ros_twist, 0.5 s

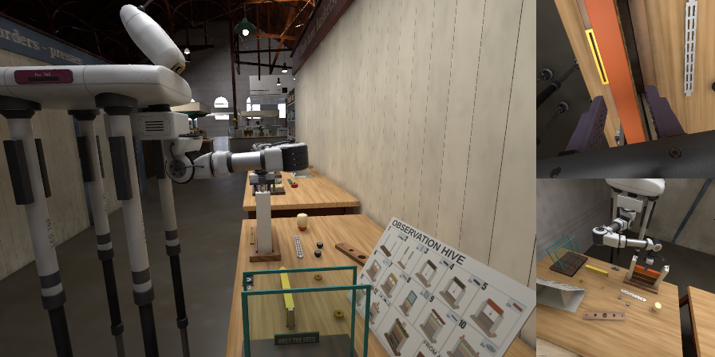R 502 280 230, 1 1 -100, 100 -1 1, 44. Base. Camera 466 -934 560, 5 98 -19, 100 -6 -3

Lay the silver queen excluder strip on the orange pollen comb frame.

twist: {linear: {x: 0.174, y: -0.050, z: -0.004}, angular: {x: -0.02, y: 0.02, z: -0.08}}
gripper: {position: 0.052}
cmd_vel: {linear: {x: 0.000, y: 0.000}, angular: {z: 0.000}}
